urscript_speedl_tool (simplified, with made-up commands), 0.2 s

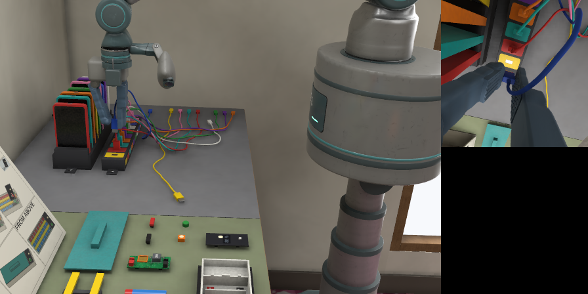R -220 425 1085, -1 100 0, 100 1 1, 16. Base. Camera 539, 2 40 91, 100 -4 0

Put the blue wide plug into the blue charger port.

speedl(in_tool([0.137, 0.055, -0.079, -0.01, 0.03, 0.00]), a=5)
rq_move(254)
set_base([0.000, 0.000, 0.00])
